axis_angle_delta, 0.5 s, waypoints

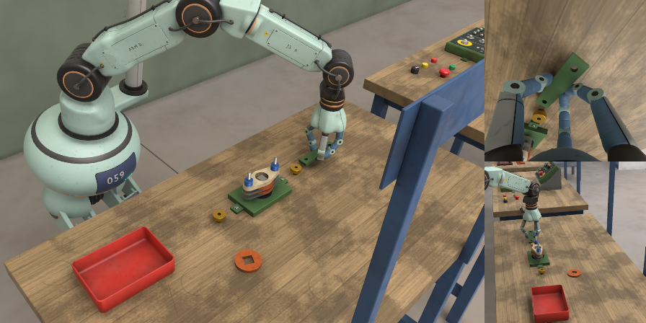R 521 317 25, 0 1 -100, 99 -14 0, 20, tips 0 -30 147, 0 7 144, -15 6 143. Base. Camera 971 -649 791, -47 63 -61, 78 62 5

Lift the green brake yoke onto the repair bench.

position: 0.0 0.0 -1.0; rotation: 0.71 -0.69 0.16 0.1; gripper: 2.4; thumb: 0.0 -0.4 0.0; index: 0.3 0.2 0.0; middle: -0.3 0.2 0.0
base: 0.0 0.0 0.0
